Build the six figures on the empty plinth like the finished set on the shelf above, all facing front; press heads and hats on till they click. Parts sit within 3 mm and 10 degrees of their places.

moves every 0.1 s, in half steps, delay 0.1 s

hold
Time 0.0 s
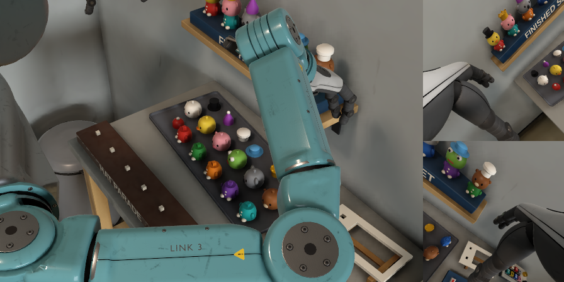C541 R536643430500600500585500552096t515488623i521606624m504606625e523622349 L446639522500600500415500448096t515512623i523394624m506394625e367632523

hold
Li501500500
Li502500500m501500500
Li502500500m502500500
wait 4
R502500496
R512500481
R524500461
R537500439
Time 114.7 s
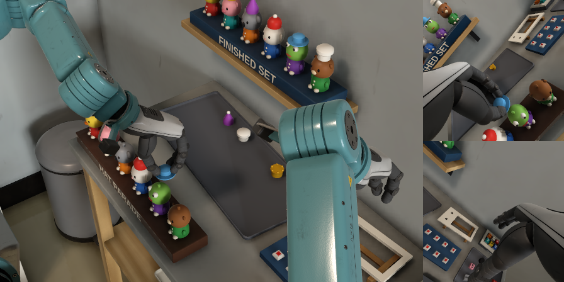C541 R545643386500600500581500559096t515488623i521606624m504606625e518625305 L475673436501600500410501456014t516469624i524440625m506440625e411616485

hold
hold
hold
L498512501
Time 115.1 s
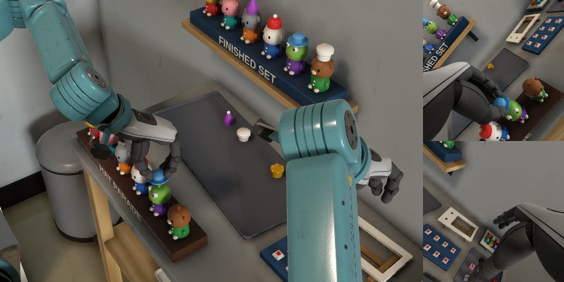C541 R545643386500600500581500559096t515488623i521606624m504606625e518625305 L474673434500600500410500456014t516469624i524440625m506440625e412615485

L498522501
L498526501
L500524500
L500522500
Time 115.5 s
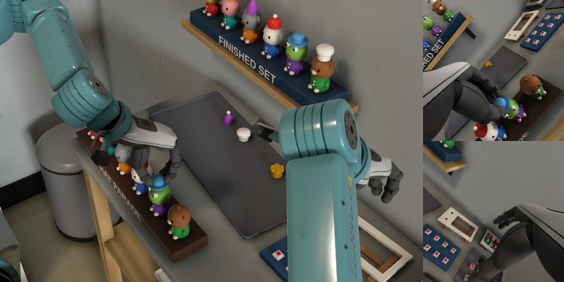C541 R545643386500600500581500559096t515488623i521606624m504606625e518625305 L473677434500600500410500456014t516469624i524440625m506440625e412618485

L500522500
L500516500
hold
hold
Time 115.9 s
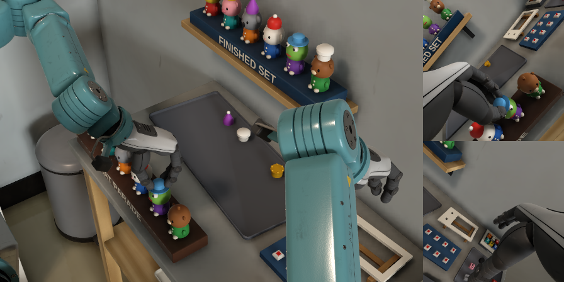C541 R545643386500600500581500559096t515488623i521606624m504606625e518625305 L473679433501600500410501456014t515470624i524441624m506441624e413620485

hold
L498510501t501489497i499505499m500504499
L498506501t500496499i500502500m500501500
L498504501t500501500i500499500m500499500
Lt500502500m500499500
L500502500t500502500i500498500m500498500
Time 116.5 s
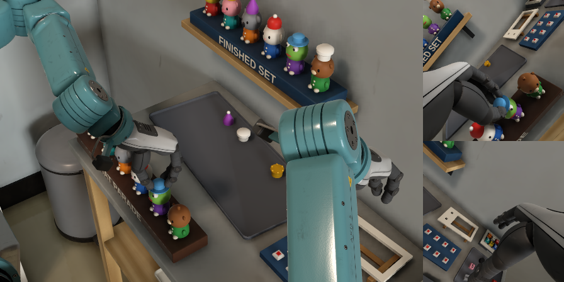C541 R545643386500600500581500559096t515488623i521606624m504606625e518625305 L474679434500600500410500456016t515471624i524440625m506440625e413620485

Lt500502500i500497500m500497500
Lt500505500i500492500m500492500
L501496502t500507500i500487500m500487500
L511474507i500486501m501486501
L528456516502500499500i500493501m501493501e497468500
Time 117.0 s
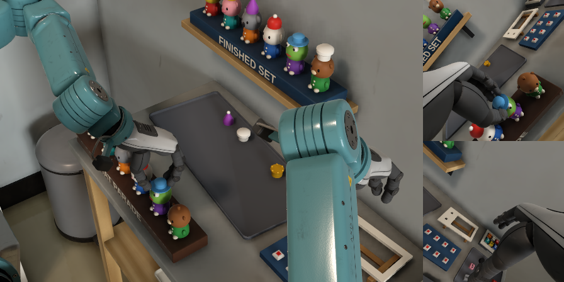C541 R545643386500600500581500559096t515488623i521606624m504606625e518625305 L474679434500600500410500456030t515476624i524432624m506432624e413620485

L556466530500500497500i500499500m501499500e504476495
L582488543502500496500i500502500m500502500e511496494
L594512549502500496500m500502500e520512490
L595526550502500493500e526522485
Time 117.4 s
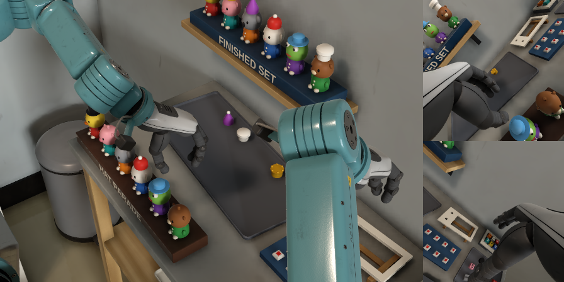C541 R545643386500600500581500559096t515488623i521606624m504606625e518625305 L485673440501600501410502456039t515479624i524426625m507425625e414616484

L592536550502500493500e528528481
L591542548502500493500e533532477
L590546547504500492500e536534472
L587550546e538536468
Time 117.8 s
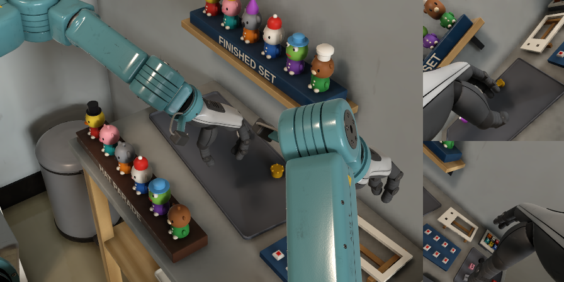C541 R545643386500600500581500559096t515488623i521606624m504606625e518625305 L505679450505600502410505456038t515480624i524426625m506426625e420621480

L584550546504502495500e540538461
L580550544504502495500e543540454
L565542535e537534456
L548534526502500496500e529526462
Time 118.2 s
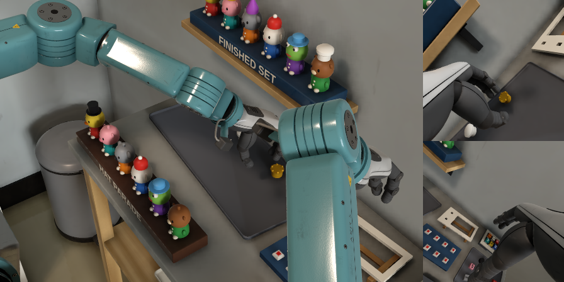C541 R545643386500600500581500559096t515488623i521606624m504606625e518625305 L523689460508600504410509457038t515480624i524426625m506426625e429628471

L525520513
L508506504
L502500499
hold
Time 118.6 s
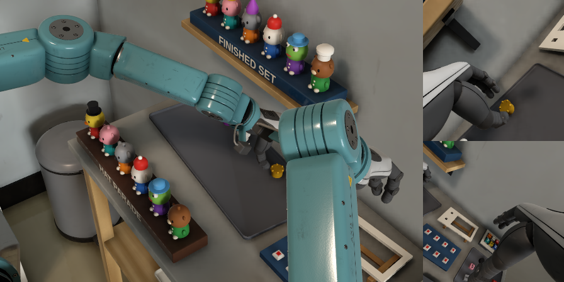C541 R545643386500600500581500559096t515488623i521606624m504606625e518625305 L529694464509599505410511457038t515480624i524426625m506426625e433632466

L502504499t500498500i500502500m500502500
L502520499t500496500i500504500m500505500
L500534500i500504500
L500532500t500496500i500504500m500505500
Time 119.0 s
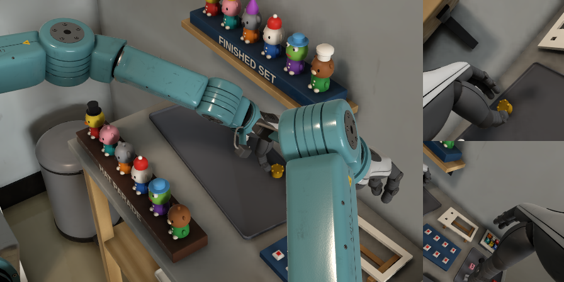C541 R545643386500600500581500559096t515488623i521606624m504606625e518625305 L530697464510599505410511457033t515477624i524429625m506430625e433633465

L500522500t500497500i500504500m500505500
Lt500497500i500504500m500505500
Lt500497500i500504500m500505500
Lt500496500i500504500m500505500
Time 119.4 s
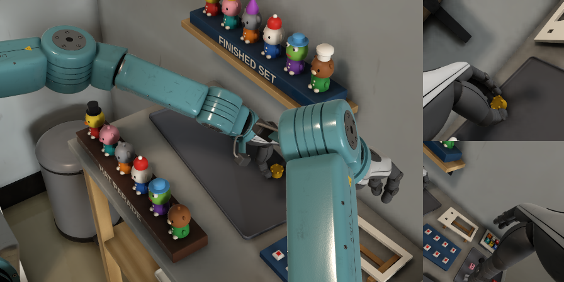C541 R545643386500600500581500559096t515488623i521606624m504606625e518625305 L530700464510599505411511457024t515474624i524434625m506435625e434636464

Lt500501500i500504500m500499500
Li500505500m500499500
Lt500499500i499500500m500501499
Lt500492499i499501500m500505499
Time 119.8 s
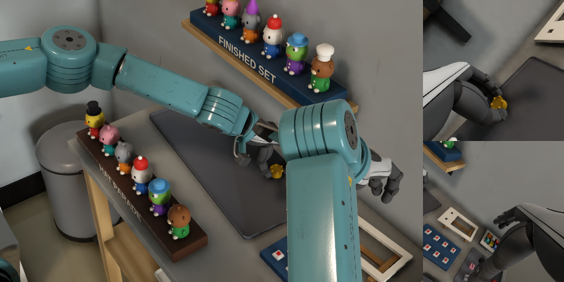C541 R545643386500600500581500559096t515488623i521606624m504606625e518625305 L530700464510599505411511457023t515474624i524438626m506436626e434636464

Lt501486497i499504498m500507497
Lt501483495i499507497m499508497
Lt501485496m499508497
Lt501485496i499507498m499509497
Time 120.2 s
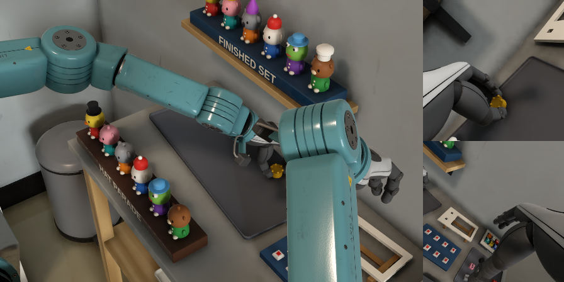C541 R545643386500600500581500559096t515488623i521606624m504606625e518625305 L530700464510599505410511457018t515471624i524438625m506437625e434636464

L497498500
L479482496m500508497
L457466493500502500500
L431458496500508500500
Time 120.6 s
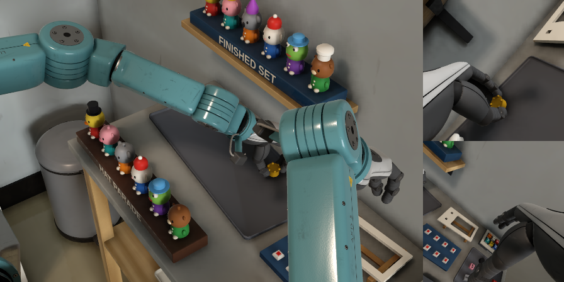C541 R545643386500600500581500559096t515488623i521606624m504606625e518625305 L527698463510599505410511457018t516471624i524438625m506438625e432635466

L412458500498514501500e427462575
L402460505498516501500e415462574
L399464508498518501500e411468564
L399468510498520501500e405472557
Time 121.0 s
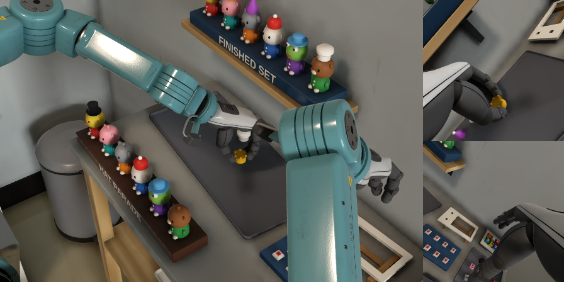C541 R545643386500600500581500559096t515488623i521606624m504606625e518625305 L508689463511599504407511466018t515471624i524438625m506438625e417628481

L397468512498522501500e403474548
L397472512500522503500e400476540
L399474513500520503500e395478531
L398474516498520501500e390480522
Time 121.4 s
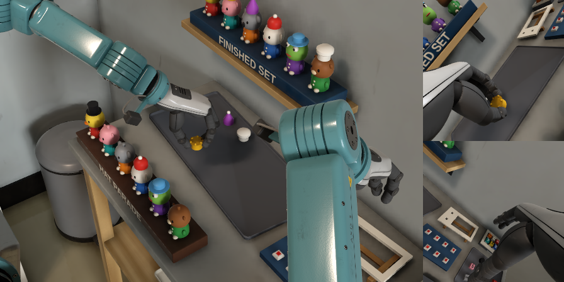C541 R545643386500600500581500559096t515488623i521606624m504606625e518625305 L486683466511599502403511480018t515471624i524438625m506438625e396622492

L397474517498520501500
L400476518498520501500
L400478518501520502500
L401478519501516502500t500485496
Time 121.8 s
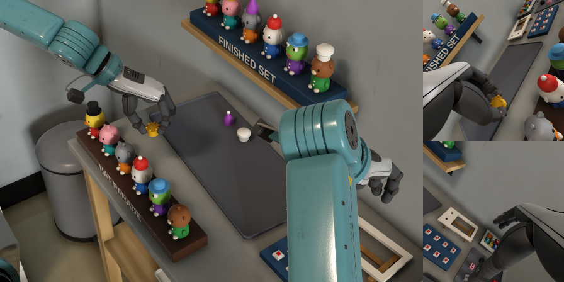C541 R545643386500600500581500559096t515488623i521606624m504606625e518625305 L465677469511599500401511495018t515471624i524438625m506438625e372619495

L406480520498512501500
L424486516498508501500
L445492515
L472496509
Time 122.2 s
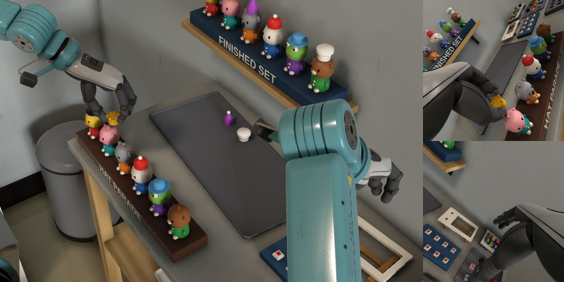C541 R545643386500600500581500559096t515488623i521606624m504606625e518625305 L448674472511599500401511502018t515471624i524439625m506438625e349620491

hold
hold
hold
L498512501501506502500
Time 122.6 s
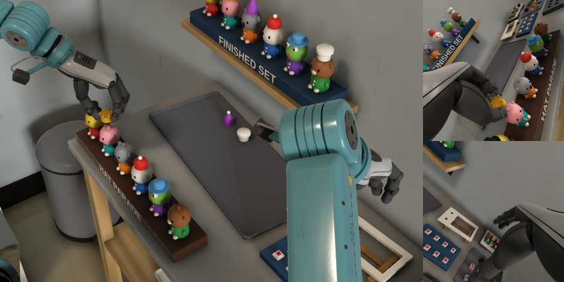C541 R545643386500600500581500559096t515488623i521606624m504606625e518625305 L444673473511599500401511502018t515471624i524439625m506438625e345621490

L498522501501510502500
L500524500500508500500
L500522500500504500500
L499524498
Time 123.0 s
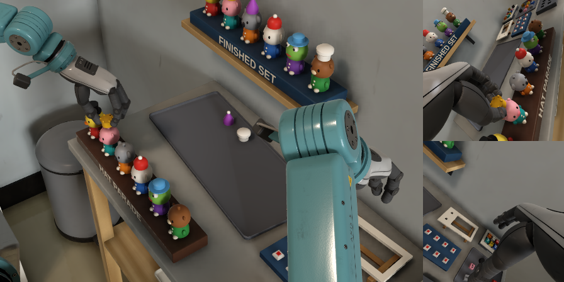C541 R545643386500600500581500559096t515488623i521606624m504606625e518625305 L444677473510599500401510508018t515471624i524439625m506438625e345621490

L500524500
L500516500
hold
hold
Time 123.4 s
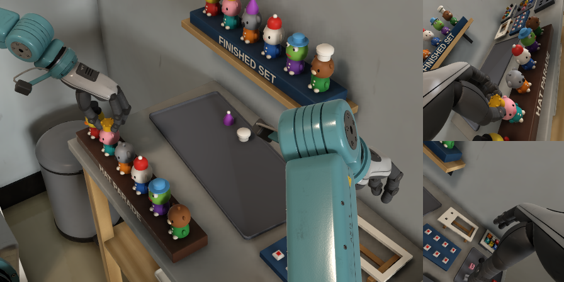C541 R545643386500600500581500559096t515488623i521606624m504606625e518625305 L444680473510599500401510508016t514470624i524439625m506438625e346622490

L498504501t500493498i500503499m500504498
L498500501t500501500i500501500m500501500
L500498500i500499500m500499500
L500498500t500501500i500498500m500498500
L500498500t500501500i500497500m500498500
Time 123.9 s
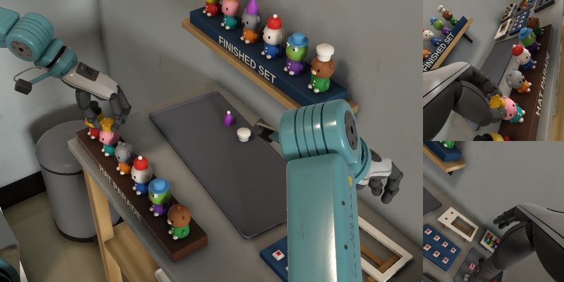C541 R545643386500600500581500559096t515488623i521606624m504606625e518625305 L444680473510600500401510508020t514472624i524438625m506437625e346622490

Lt500502500i500497500m500497500
L500496500t500508500i500491500m500490500
Lm500491500
Lt501505500i500494500m500494500
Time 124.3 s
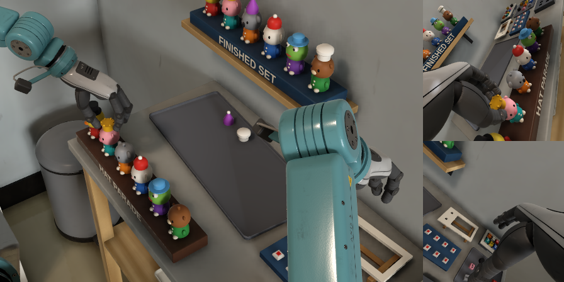C541 R545643386500600500581500559096t515488623i521606624m504606625e518625305 L444679473510600500401510508027t514475624i524434625m506432625e346622490

L500496500
L495470496i500498500
L498448497500496500500
L534460511500488503500
